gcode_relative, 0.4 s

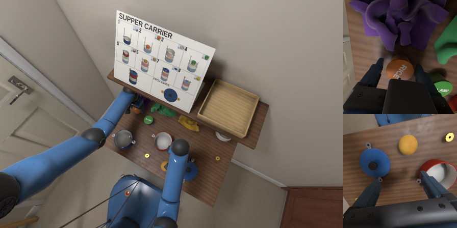R 449 -107 118, 0 0 -100, 0 100 0, 94. L 615 275 29, 0 -1 -100, 0 -100 1, 77. Base. Camera 293 -133 1037, 36 17 -92, 47 -88 2

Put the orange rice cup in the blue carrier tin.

T2 G91 G1 X0.2 Y0.0 Z-0.3 A0.0 B0.0 C0.0 S70.6
